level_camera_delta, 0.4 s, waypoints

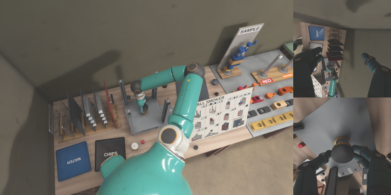R -13 986 504, 13 99 -2, 14 0 99, 48, tips 0 -33 145, 12 32 146, -12 33 147. L -472 408 248, -16 91 39, -35 -42 84, 99, tips 0 59 146, 12 -57 146, -12 -57 146. Base. Camera 1109, 1 86 51, 100 -1 0

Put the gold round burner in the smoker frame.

R499505499500500500485t500512497i500490498m500490498 L500501500500500500501t500500500i500500500m500500500 B500500500
